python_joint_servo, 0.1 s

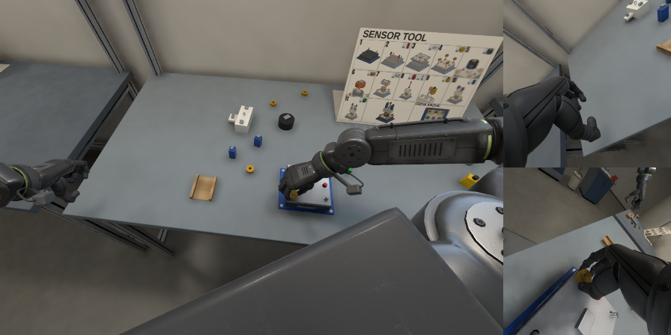R joints 80 88 -115 134 88 -33 -40, 300 -232 60, 0 0 -100, 28 96 0, 16, tips 10 27 103, 22 55 106, 2 56 105, -10 50 102, -23 51 92. L joints 106 70 -124 118 63 -38 38, 491 257 132, 0 0 -100, -92 40 0, 20, tips 14 -17 90, 14 -62 92, 5 -36 62, -9 -34 55, -18 -32 50. Torso joints 747. Base. Head -23 57. Camera 116 -27 583, 50 -21 -84, -39 -92 0
right.servo_j([1.390, 1.544, -2.006, 2.338, 1.544, -0.579, -0.690])
right.gripper.move(0.016)
right.move_thumb(0.010, 0.027, 0.103)
right.move_index(0.022, 0.055, 0.106)
right.move_middle(0.002, 0.056, 0.105)
right.move_ring(-0.010, 0.050, 0.102)
right.move_little(-0.023, 0.051, 0.092)
left.servo_j([1.853, 1.213, -2.167, 2.060, 1.096, -0.669, 0.664])
left.gripper.move(0.020)
left.move_thumb(0.014, -0.017, 0.090)
left.move_index(0.014, -0.062, 0.092)
left.move_middle(0.005, -0.036, 0.062)
left.move_ring(-0.009, -0.034, 0.055)
left.move_little(-0.018, -0.032, 0.050)
torso.move(0.747)
base.move(0.000, 0.000, 0.000)
head.move(-0.399, 0.998)

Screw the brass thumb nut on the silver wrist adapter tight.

right.servo_j([1.388, 1.544, -2.007, 2.344, 1.520, -0.575, -0.666])
right.gripper.move(0.003)
right.move_thumb(0.010, 0.026, 0.103)
right.move_index(0.022, 0.056, 0.106)
right.move_middle(0.002, 0.057, 0.105)
right.move_ring(-0.010, 0.051, 0.102)
right.move_little(-0.023, 0.052, 0.092)
left.servo_j([1.853, 1.212, -2.167, 2.059, 1.095, -0.669, 0.665])
left.move_thumb(0.014, -0.016, 0.091)
left.move_index(0.015, -0.062, 0.091)
left.move_little(-0.017, -0.032, 0.049)
